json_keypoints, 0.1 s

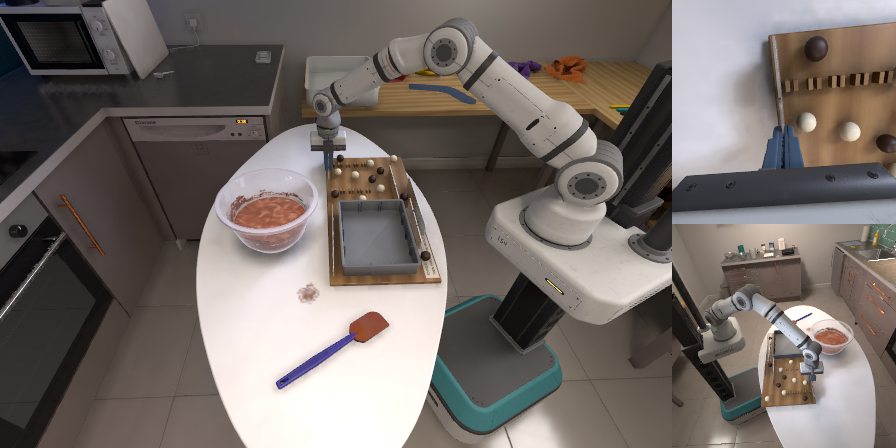R 422 -561 50, 0 0 -100, -92 40 0, 1. Base. Camera 818 307 688, -32 -65 -69, -90 43 1
{"arm": {"points": [422.1, -561.1, 170.5, 431.5, -565.0, 50.4, 412.1, -556.6, 50.5]}, "base": [0.0, 0.0, 0.000]}

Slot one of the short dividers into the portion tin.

{"arm": {"points": [422.2, -560.0, 209.2, 431.2, -563.9, 89.2, 412.7, -555.8, 89.3]}, "base": [-0.1, 0.0, 0.000]}
